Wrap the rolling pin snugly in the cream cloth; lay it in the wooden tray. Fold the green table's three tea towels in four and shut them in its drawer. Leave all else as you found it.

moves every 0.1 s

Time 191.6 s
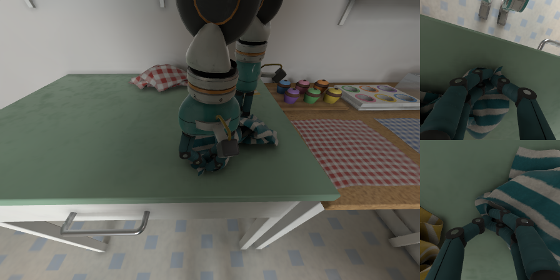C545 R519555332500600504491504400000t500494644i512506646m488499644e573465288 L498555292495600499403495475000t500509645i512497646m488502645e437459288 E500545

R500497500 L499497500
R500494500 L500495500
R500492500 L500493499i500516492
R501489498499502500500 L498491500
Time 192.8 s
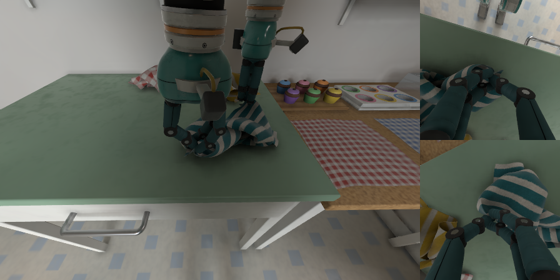C545 R521539329500600501472501404000t500494644i512506646m488499644e578454287 L494542293495600500403495476000t500507644i512497646m488505644e431450286 E500545

hold
hold
R500500500
hold
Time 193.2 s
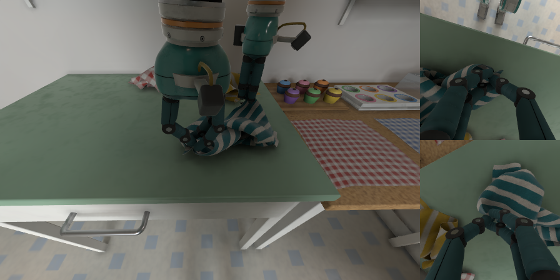C545 R522539329500600500471500404000t500494644i512506646m488499644e578454287 L493541293495600499403495476000t500507644i512497646m488505644e430450286 E500545

R500500500
hold
hold
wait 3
R502489497500506500500 L495488503500501499500e494490498
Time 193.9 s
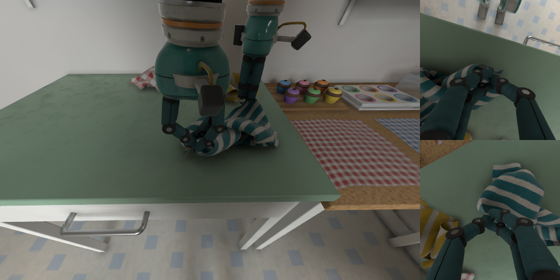C545 R522538329500600500470500405000t500494644i512506646m488499644e578454287 L493541293495600499403495476000t500507644i512497646m488505644e430450286 E500545

R504477494500513500500 L490476507500502499500e486482496
R504472492500515500500 L488471508500503499500e483481494
R503474492500515500500 L488474507499503499500
R504473493500516500500e506479494 L488473508500503499500
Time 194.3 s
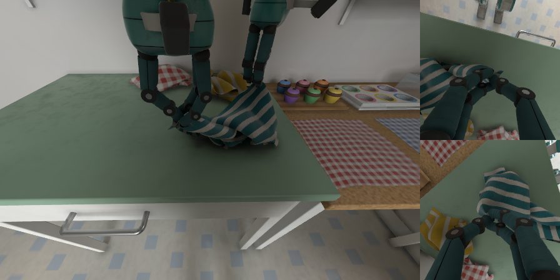C545 R523526326500600501449501414000t500494644i512506646m488499644e583446285 L488528296497600500402497480000t500507644i512497646m488505644e423442284 E500545

R504473493499516500500 L488473508500503499500
R504472493500516500500 L488472508500503499500
R504474492499515500500 L488473508500503499500
R504473493499515500500 L488473508500503499500
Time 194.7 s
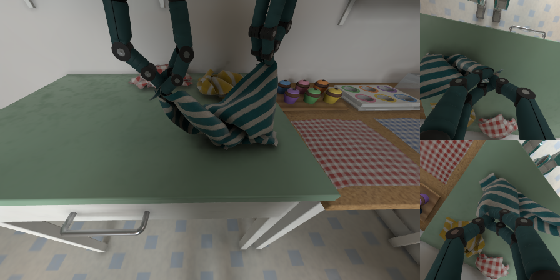C545 R525514322500600500430500429000t500494644i512506646m488499644e586438282 L483516300499600500401499485000t500506644i512498646m488505644e416437280 E500545

R503473493500515500500 L488473508500503499500
R503475493500515500500e505482492 L489473508500503499500
R503476493499515500500e504482492 L490474507500503500500
R503476493499514500500 L491474507
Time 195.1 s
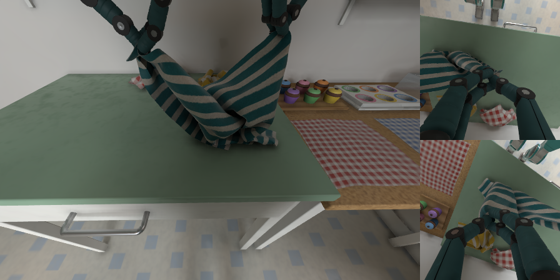C545 R527504320500600501417500444000t500494644i512506646m488499644e588431279 L478506302500600501401500489000t500506644i512498646m488505644e411432276 E500545

R503475494500514500500 L491474508500502500500e495487492
R503475494500514500500 L491474508500502500500
R503476493500514500500 L490474507500502501500
R503477493499514500500 L490475507499502501500
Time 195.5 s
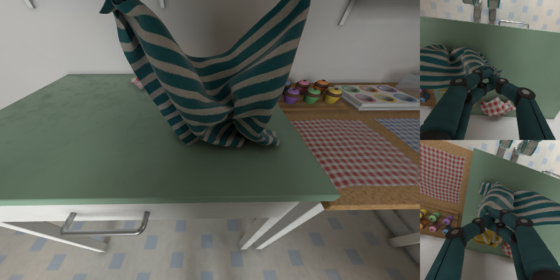C545 R528492316500600501406500466000t500494644i512506646m488499644e590425275 L474493306500600501400500493000t500506644i512498646m488505644e408427273 E500545

R503476494499514500500 L491473508500502500500
R503475494500514500500 L491473508500502500500
R503475494500515500500e502485490 L490474507500502501500
R502476493500515500500e501485490 L491474507500502500500
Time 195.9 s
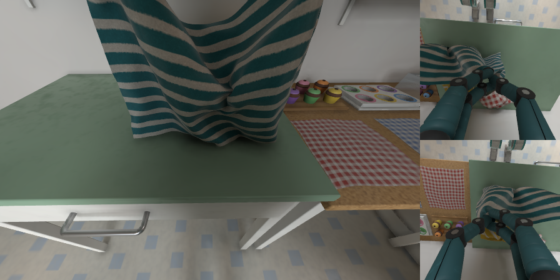C545 R530482314500600501401500485000t500494644i512506646m488499644e592419271 L470483309500600501400500495000t500506644i512498646m488505644e407424270 E500545

R502477494500513500500e501487491 L491476507500502500500
R502486496499508500500 L494486505
L499495501
R500500500500500500500
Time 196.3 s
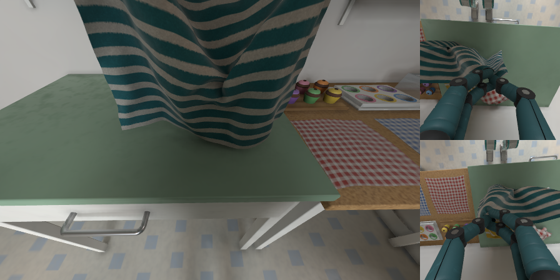C545 R530476312500600500400500498000t500494644i512506646m488499644e592416269 L468476311500600501400500497000t500506644i512498646m488505644e406422269 E500545

L500500500
hold
E500489
E500464
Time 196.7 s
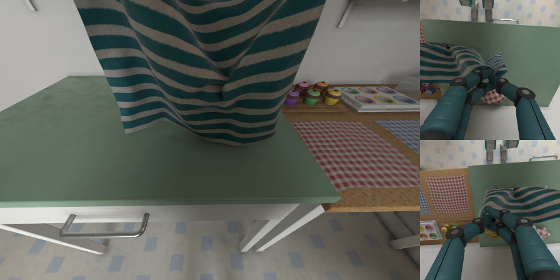C543 R530477312500600501400500498000t500494644i512506646m488499644e592416269 L468476310500600501400500497000t500506644i512498646m488505644e406422269 E500543

E500432
E500407
E500401
E500416
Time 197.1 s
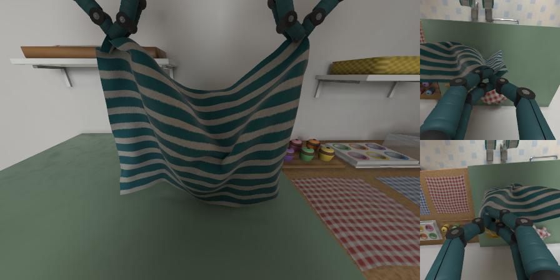C522 R530485308500600500400500498000t500494644i512506646m488499644e592425265 L468485307500600501400500497000t500506644i512498646m488505644e406431266 E500522

E500448
hold
hold
hold
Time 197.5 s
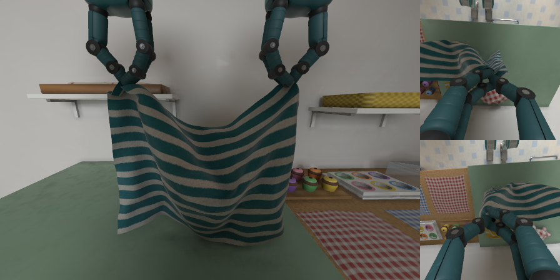C514 R530489308500600500400500498000t500494644i512506646m488499644e592428265 L468488307500600501400500498000t500506644i512498646m488505644e406434266 E500514

hold
hold
hold
hold
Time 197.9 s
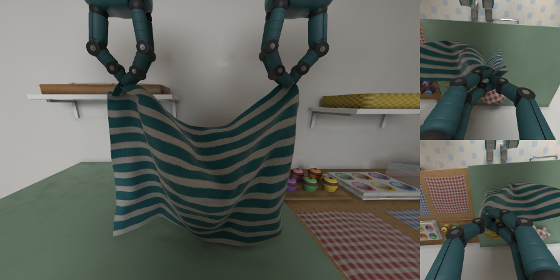C514 R530489308500600500400500498000t500494644i512506646m488499644e592428265 L468488307500600501400500498000t500506644i512498646m488505644e406434266 E500514

hold
hold
hold
hold
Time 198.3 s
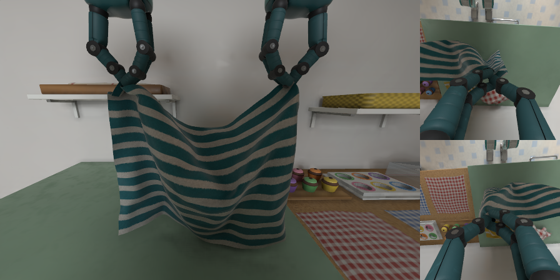C514 R530489308500600500400500498000t500494644i512506646m488499644e592428265 L468488307500600501400500498000t500506644i512498646m488505644e406434266 E500514

hold
hold
hold
hold
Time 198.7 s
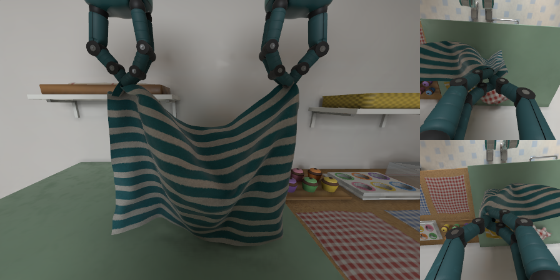C514 R530489308500600500400500498000t500494644i512506646m488499644e592428265 L468488307500600501400500498000t500506644i512498646m488505644e406434266 E500514

hold
hold
hold
hold
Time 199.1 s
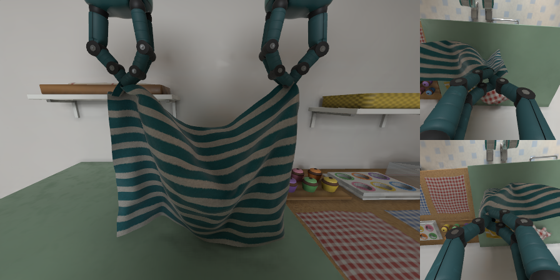C514 R530489308500600500400500498000t500494644i512506646m488499644e592428265 L468488307500600501400500498000t500506644i512498646m488505644e406434266 E500514

hold
hold
hold
hold
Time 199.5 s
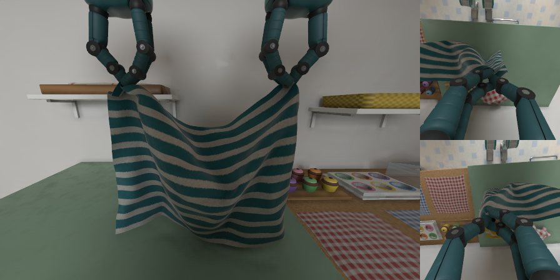C514 R530489308500600500400500498000t500494644i512506646m488499644e592428265 L468488307500600501400500498000t500506644i512498646m488505644e406434266 E500514

hold
hold
hold
hold
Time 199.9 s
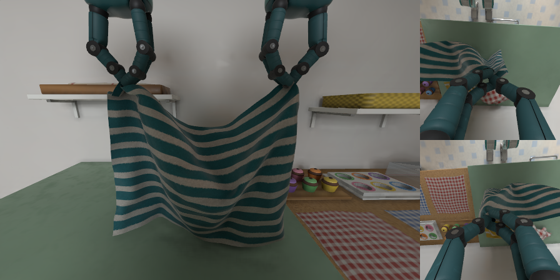C514 R530489308500600500400500498000t500494644i512506646m488499644e592428265 L468488307500600501400500498000t500506644i512498646m488505644e406434266 E500514

hold
hold
hold
hold
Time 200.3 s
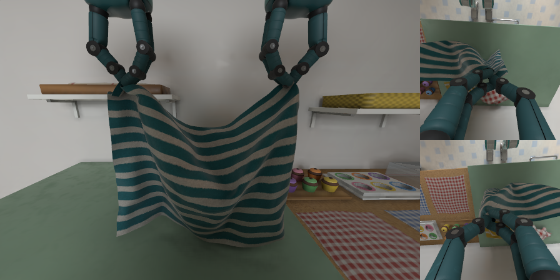C514 R530489308500600500400500498000t500494644i512506646m488499644e592428265 L468488307500600501400500498000t500506644i512498646m488505644e406434266 E500514

hold
hold
hold
R503500498 L497500498
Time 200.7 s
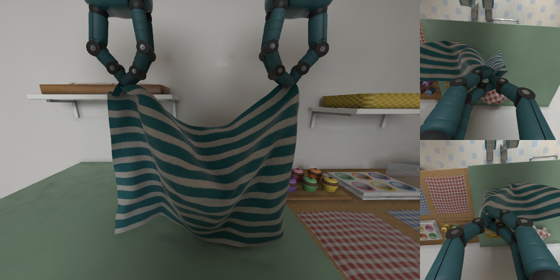C514 R531489308500600500400500498000t500494644i512506646m488499644e592428265 L468489307500600501400500498000t500506644i512498646m488505644e406434266 E500514

R507500496 L494500495
R508500494 L492500494
R508500494 L492500494
R508500494 L492500494
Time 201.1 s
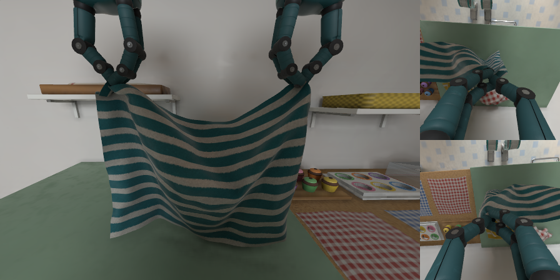C514 R534489306500600501400500498000t500494644i512506646m488499644e595428263 L464489304500600501400500498000t500506644i512498646m488505644e403434264 E500514

R508500495 L492500494
R508500495 L492500495
R507500495 L493500495
R505500496 L495499496
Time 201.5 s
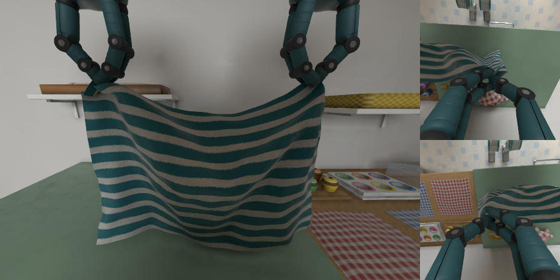C514 R537489303500600501400500498000t500494644i512506646m488499644e599428261 L461489302500600501400500498000t500506644i512498646m488505644e400435261 E500514

hold
L500500500
hold
hold
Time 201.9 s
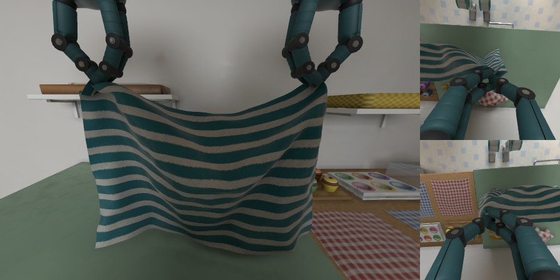C514 R538489303500600500400500498000t500494644i512506646m488499644e599428260 L461489302500600501400500498000t500506644i512498646m488505644e399435261 E500514

hold
R500499501 L500500501
hold
R500499501
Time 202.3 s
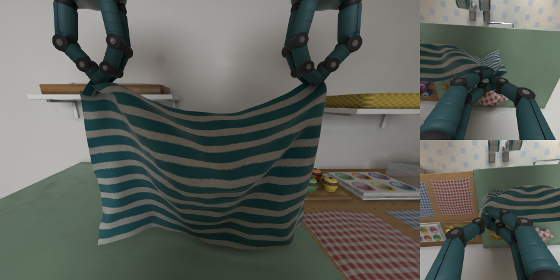C514 R538489303500600500400500498000t500494644i512506646m488499644e599428261 L461489302500600501400500498000t500506644i512498646m488505644e399435261 E500514

hold
hold
hold
hold
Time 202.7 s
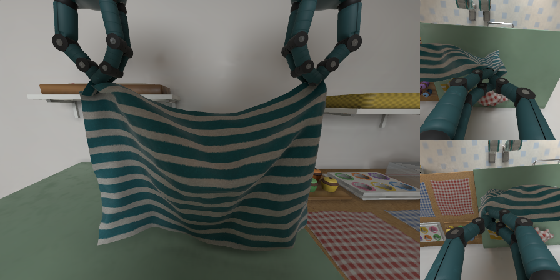C514 R538488304500600500400500498000t500494644i512506646m488499644e599428261 L461489302500600501400500498000t500506644i512498646m488505644e399435261 E500514

hold
hold
hold
R503500500 L496500500
R507500500 L493500500e496498496
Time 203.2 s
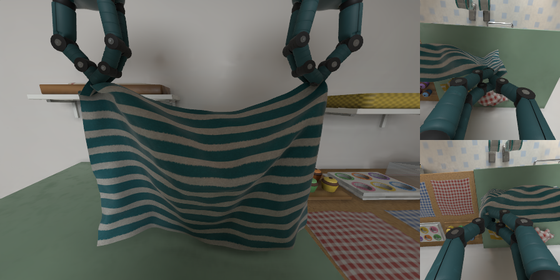C514 R538488304500600500400500498000t500494644i512506646m488499644e600428260 L460489302500600501400500498000t500506644i512498646m488505644e399435261 E500514

R509500500 L491500500e495498495
R509500500 L492500500
L495500500
hold
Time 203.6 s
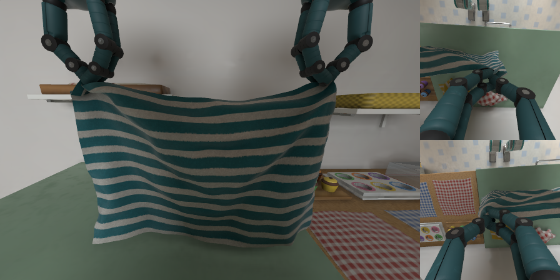C514 R541489304500600500400500498000t500494644i512506646m488499644e602429259 L457489302500600501400500498000t500506644i512498646m488505644e397434259 E500514

R500500500
hold
hold
hold
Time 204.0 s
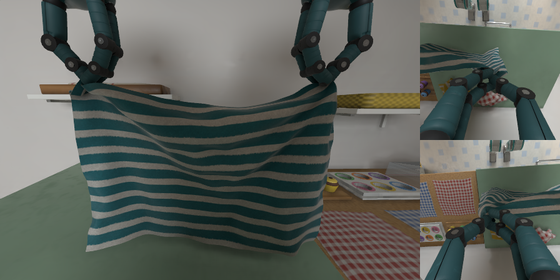C514 R541488304500600500400500498000t500494644i512506646m488499644e602429259 L457489302500600501400500498000t500506644i512498646m488505644e397434259 E500514

hold
hold
hold
hold
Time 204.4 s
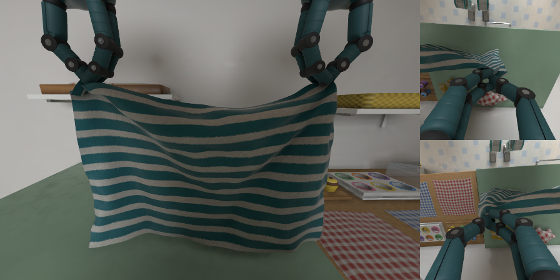C514 R541488304500600500400500498000t500494644i512506646m488499644e602429259 L457489302500600501400500498000t500506644i512498646m488505644e397434259 E500514

hold
hold
hold
hold
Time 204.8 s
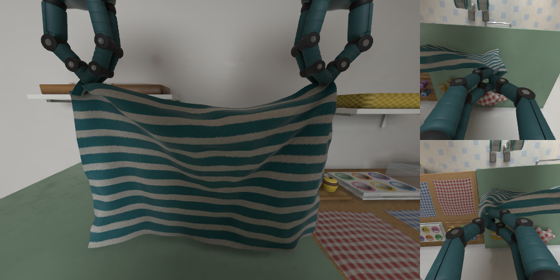C514 R541488304500600500400500498000t500494644i512506646m488499644e602429259 L457489302500600501400500498000t500506644i512498646m488505644e397434259 E500514

hold
hold
hold
hold
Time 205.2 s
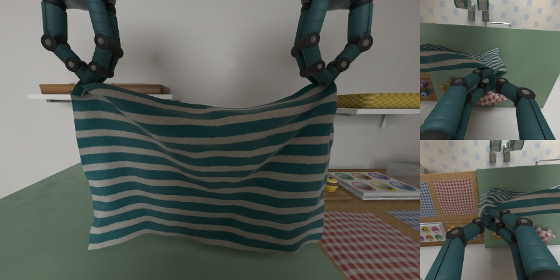C514 R541488304500600500400500498000t500494644i512506646m488499644e602429259 L457489302500600501400500498000t500506644i512498646m488505644e397434259 E500514

hold
R500501490 L500502490
R500503481 L499503480
R500503477e507495490 L499502477
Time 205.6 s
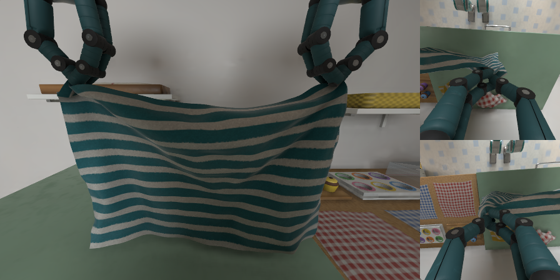C514 R541489298500600501400500498000t500494644i512506646m488499644e604429257 L457489296500600501400500498000t500506644i512498646m488505644e395434257 E500514

R499503477 L500503477
R500503477 L500504478
R500504477 L499504478
R500504478 L499503477
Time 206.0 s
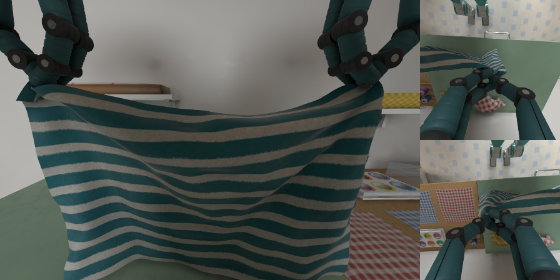C514 R541491288500600501400500498000t500494644i512506646m488499644e607427253 L457491287499600501400499498000t500506644i512498646m488505644e391434254 E500514

R499503477 L499503477499501499500e493495489
R499503477 L500503478e493496490
R500504479 L499503479
R500506487 L500506486
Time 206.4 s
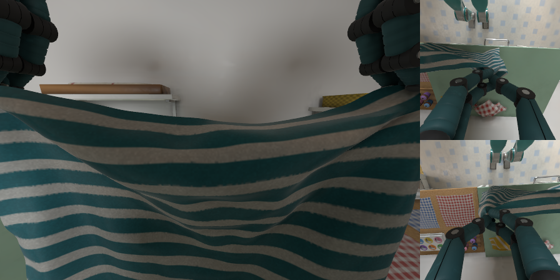C514 R541492279500600501400500498000t500494644i512506646m488499644e610427250 L457492277500600501400500498000t500506644i512498646m488505644e388433250 E500514

R499508494 L500508494
R500509497 L500510497
R500509499 L500510499
R500510505 L500510505
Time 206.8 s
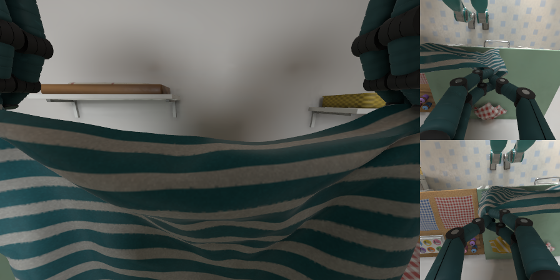C514 R541496278500600501400500498000t500494644i512506646m488499644e611428251 L457497276500600500400500498000t500506644i512498646m488505644e387434250 E500514

R500510511e496501505 L500510511
R500510515 L499510515
R500509515 L499509516
R500510515 L500510515
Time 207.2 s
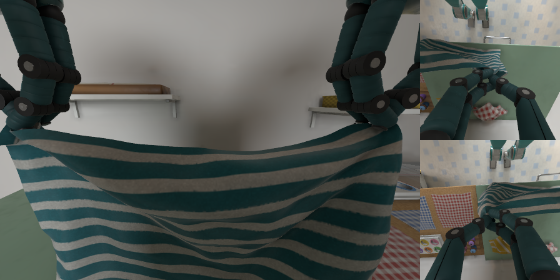C514 R541501284500600500400500498000t500494644i512506646m488499644e609430253 L457501283500600500400500498000t500506644i512498646m488505644e389437253 E500514

R500510515 L500509514
R500510515 L500509514
R501510515 L500510515
R500509514 L500510515
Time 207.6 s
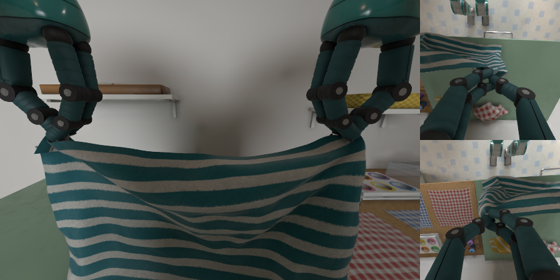C514 R541505291500600500400500498000t500494644i512506646m488499644e607432257 L457505289500600500400500498000t500506644i512498646m488505644e390439256 E500514

R500509515 L500510515
R500512516501500500500 L500512516501500501500
R500514518502500500500 L499514518502500500500e505504507
R500515519502500500500e494505508 L499515519503500500500
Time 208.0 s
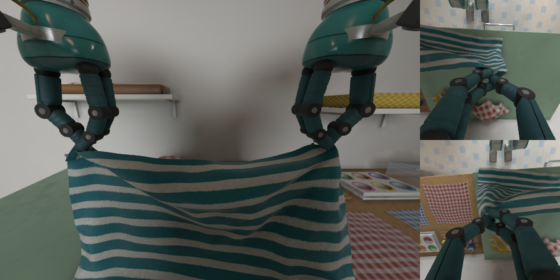C514 R541511298500600502400500498000t500494644i512506646m488499644e605435261 L456511297500600502400500498000t500506644i512498646m488505644e392442259 E500514

R500515519502500500500 L500514518
R500514518503500500500 L500514518502500500500
R500516518 L500516518502500500500
R500515519502500500500 L500515519503500500500
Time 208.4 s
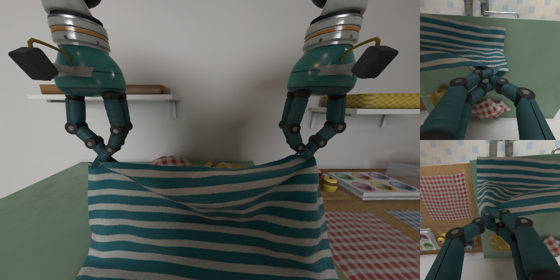C514 R541518307500600504400500498000t500494644i512506646m488499644e602439265 L456518305500600505400500498000t500506644i512498646m488505644e395445263 E500514

R500515519503500500500 L500514519
R500515518 L499515518502500500500
R500515518502500500500 L500515519503500500500
R500515519502500500500 L500515519
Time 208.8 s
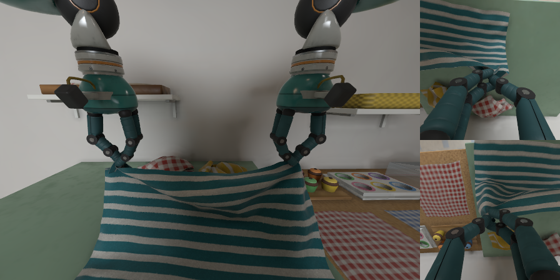C514 R541524315500600507400500498000t500494644i512506646m488499644e600443269 L456524313500600508400500498000t500506644i512498646m488505644e397449266 E500514

R500514519503500500500e492506508 L500515518502500500500
R500514517 L500514517502500500500
R500513516502500500500 L499513516502500500500
R500513515503500500500 L500512515503500500500
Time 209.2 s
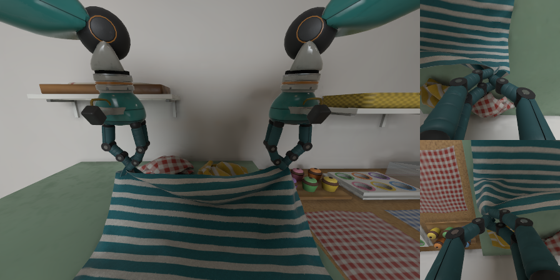C514 R540530323500599510400500498000t500494644i512506646m488499644e596447272 L456530321500599510400500498000t500506644i512498646m488505644e400453270 E500514

R500513515 L500513515
R500513515502500500500 L500513515502500500500e507506506
R500513516502500500500 L500513515503500500500e507505505
R500513515502500500500 L500513515
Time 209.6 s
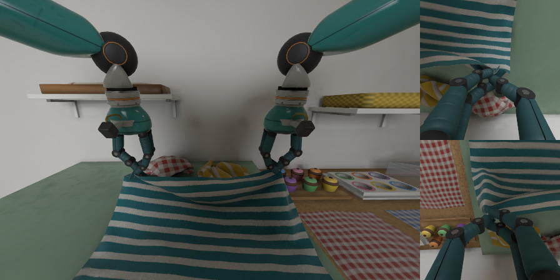C514 R540536329500599513400500498000t500494644i512506646m488499644e594451275 L456536328500599514400500498000t500506644i512498646m488505644e403457272 E500514

R500513515503500500500 L500513515502500500500
R500514515 L500514515502500500500
R500513515502500500500 L500513515502500500500
R500512515503500500500 L499512515502500500500
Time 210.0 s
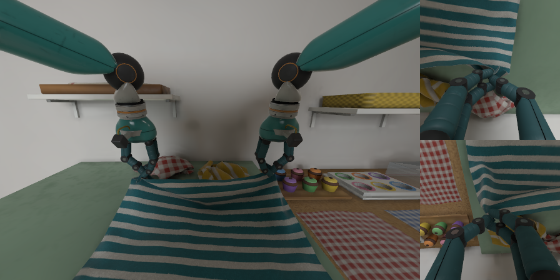C514 R540542336500599516400500498000t500494644i512506646m488499644e590456278 L456542335500599516400500498000t500506644i512498646m488505644e406461275 E500514

R500512514 L500512514502500500500
R500507509 L500507508
L500502502501500500500
R500500500501500500500
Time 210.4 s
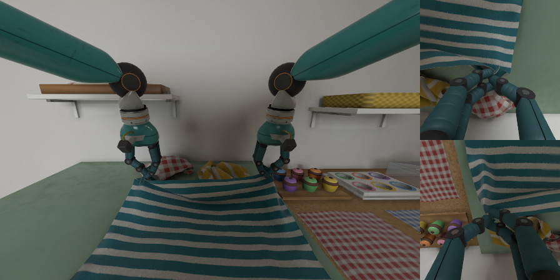C514 R540544339500598517400500498000t500494644i512506646m488499644e588459279 L456544338500598518400500498000t500506644i512498646m488505644e408464276 E500514

L500500500
hold
hold
hold
hold
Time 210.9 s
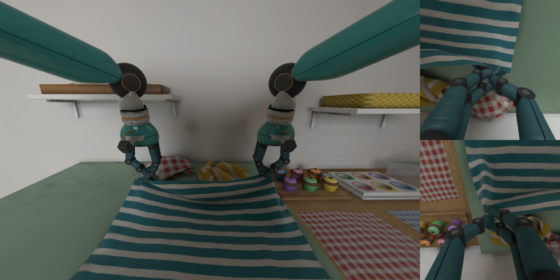C514 R540545339500598518400500498000t500494644i512506646m488499644e589459279 L456545338500598518400500498000t500506644i512498646m488505644e408464276 E500514

R500500499
hold
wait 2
E500502
E500518
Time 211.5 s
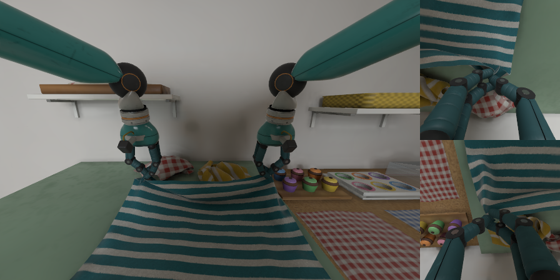C514 R540545339500598518400500498000t500494644i512506646m488499644e589459279 L456545338500598518400500498000t500506644i512498646m488505644e408464276 E500514

E500547
E500579
E500598
E500598
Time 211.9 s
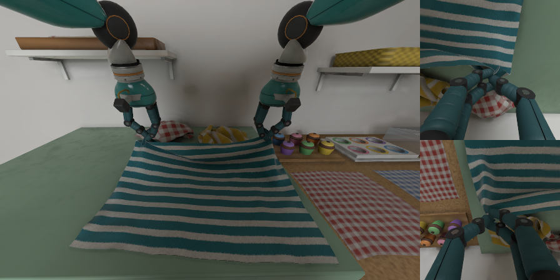C530 R540538340500598518400500498000t500494644i512506646m488499644e589452280 L455538339499598518400500498000t500506644i512498646m488505644e407457277 E500530

E500577
E500546
hold
hold
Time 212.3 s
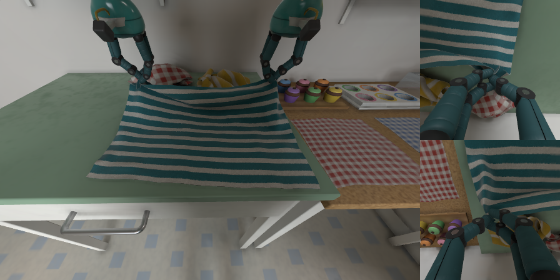C545 R540532343500598518400500498000t500494644i512506646m488499644e589446283 L455532342499598518400500497000t500506644i512498646m488505644e407451280 E500545

hold
hold
hold
hold
R499498490499501500500e503493498 L499498493499501500500
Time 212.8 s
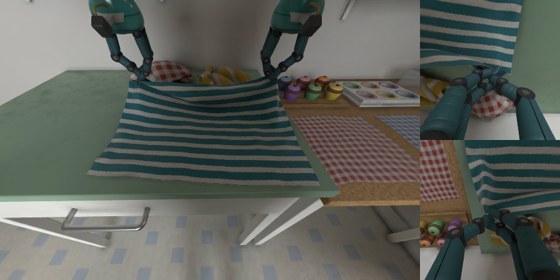C546 R540532343500598518400500498000t500494644i512506646m488499644e589446283 L455532341499598518400500498000t500506644i512498646m488505644e407451280 E500546

R499496481499502500500e507488495 L498496487499502500500
R498494477499502500500e508488494 L498495484499502500500
R498494477499502500500e508490494 L499495484499502500500
R498496477498502500500e507492494 L498496484498502500500
